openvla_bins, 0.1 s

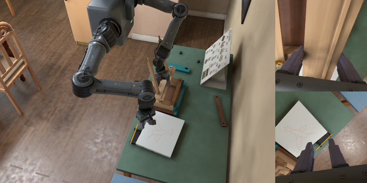R 44 178 1349, 2 66 75, -83 44 -36, 34. L 187 -40 1759, 21 79 57, 90 7 -43, 70. Base. Camera 1464, -2 -66 -75

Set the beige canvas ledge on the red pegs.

131 130 138 128 135 126 93 128 128 128 128 128 129 231 128 128 128
